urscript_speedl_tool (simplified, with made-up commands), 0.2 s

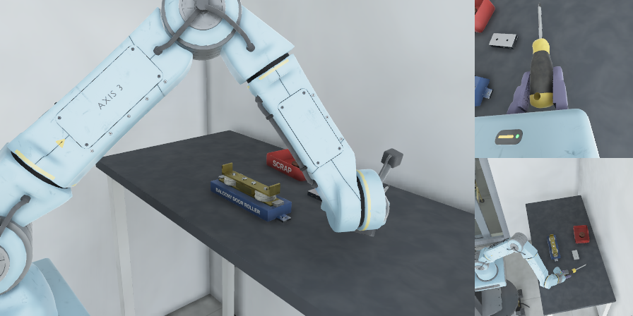R 254 345 687, 46 48 75, 85 0 -52, 33. Base. Camera 412, 0 33 94, 100 -1 0

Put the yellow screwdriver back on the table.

speedl(in_tool([-0.116, 0.030, 0.081, -0.09, 0.01, 0.10]), a=5)
rq_move(255)
set_base([0.000, 0.000, 0.00])
